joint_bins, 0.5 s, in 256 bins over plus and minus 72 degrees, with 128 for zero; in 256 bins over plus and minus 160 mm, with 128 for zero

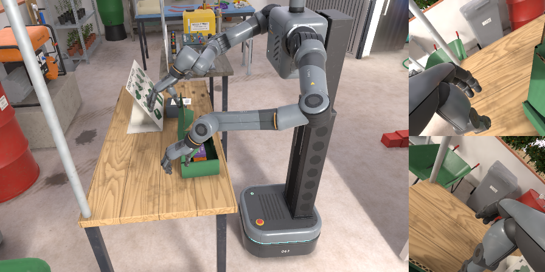R joints 71 5 -64 73 31 -82 73, 613 182 1085, 1 1 -100, 100 9 1, 96, tips 17 -11 122, 29 105 124, 6 105 125, -18 105 121. L joints 6 68 -25 103 51 -41 39, 568 392 943, 1 -18 -98, -100 -8 0, 47, tips 17 -15 124, 26 -78 125, 6 -79 125, -15 -78 121. Torso joints 774. Base. Camera 495 1281 1655, -3 -83 -55, -100 6 -3

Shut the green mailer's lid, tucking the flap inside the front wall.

110 136 117 165 115 111 147 254 128 128 128 128 128 128 128 128 128 128 128 128 138 119 124 119 134 129 124 125 128 128 128 128 128 128 128 128 128 128 128 128 128 128 128 128
